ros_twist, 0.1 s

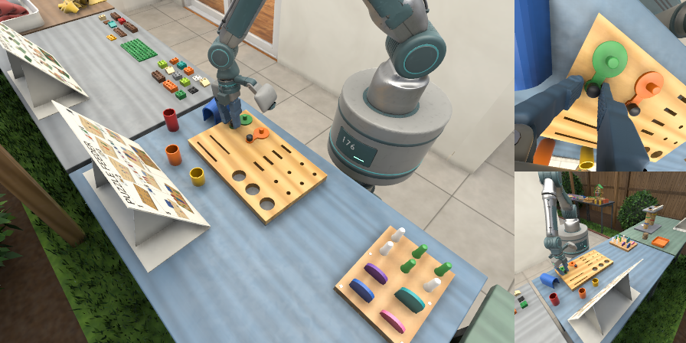R 411 -324 53, -1 13 -99, -25 96 13, 29. Base. Camera 853 294 729, -41 -47 -78, -76 65 1

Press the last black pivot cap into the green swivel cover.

twist: {linear: {x: -0.003, y: 0.006, z: 0.013}, angular: {x: 0.00, y: 0.00, z: 0.00}}
gripper: {position: 0.035}
cmd_vel: {linear: {x: 0.000, y: 0.000}, angular: {z: 0.00}}
